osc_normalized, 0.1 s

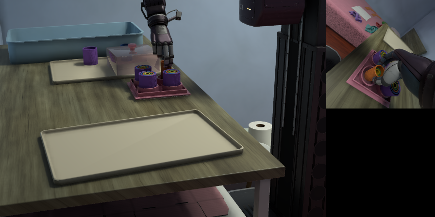R 374 -23 79, -1 1 -100, 3 100 1, 29, tips 12 16 104, 20 58 105, 5 58 105, -8 36 47, -18 35 43. Base. Camera 749 1438 475, -23 -91 -34, -97 25 -2

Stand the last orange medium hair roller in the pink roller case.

[0.000, -0.001, -0.012, 0.000, 0.000, 0.000, 0.65, 0.000, 0.000, 0.000, 0.000, 0.000, 0.000, 0.000, 0.000, 0.000, 0.000, 0.000, 0.000, 0.000, 0.000, 0.000, 0.000, 0.000, 0.000]
